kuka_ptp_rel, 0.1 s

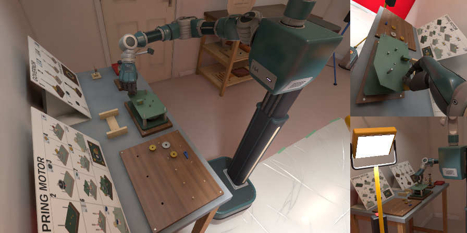R joints 54 62 -58 82 108 -69 -64, 537 -281 96, -1 2 -100, 29 96 2, 0, tips 23 43 122, 16 57 123, 7 44 67, -10 42 60, -22 41 54. Torso joints 769. Base. Camera 658 472 671, -30 -65 -70, -93 36 7

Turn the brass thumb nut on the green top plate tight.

GRIP(3.0)
SET_thumb({thumb_x -0.7, thumb_y -2.1, thumb_z -0.2})
SET_index({index_x -0.1, index_y 3.7, index_z 0.4})
